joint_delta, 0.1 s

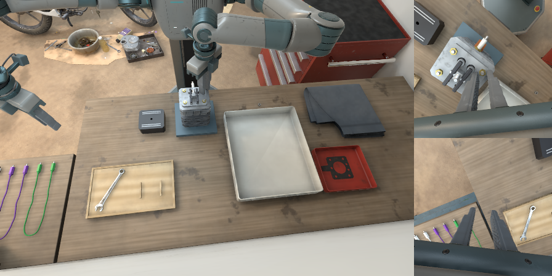R joints 123 64 -115 92 -76 95 -123, 575 -501 215, 0 0 -100, 52 85 0, 33. L joints 100 20 -83 119 -77 95 -35, 458 22 184, 0 0 -100, -72 70 0, 18. Torso joints 671. Base. Camera 973 -44 813, -43 7 -90, 12 99 2

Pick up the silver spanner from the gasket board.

R438429495444503437506500 L513499510492518508497509 B500500500
